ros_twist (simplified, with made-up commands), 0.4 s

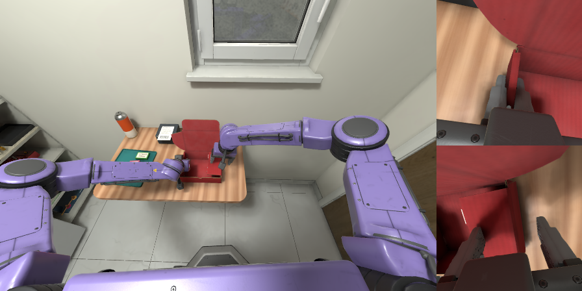R 524 -31 82, 15 16 -98, -5 -99 -16, 74. L 558 154 35, 68 -4 -74, -7 -100 0, 12. Base. Camera 123 -4 676, 64 -3 -77, -4 -100 0

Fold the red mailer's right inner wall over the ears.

right_twist: {linear: {x: 0.029, y: -0.054, z: -0.070}, angular: {x: -0.31, y: -0.95, z: -0.12}}
right_gripper: {position: 0.074}
left_twist: {linear: {x: 0.000, y: 0.000, z: 0.000}, angular: {x: 0.00, y: 0.00, z: 0.00}}
left_gripper: {position: 0.000}
cmd_vel: {linear: {x: 0.000, y: 0.000}, angular: {z: 0.000}}
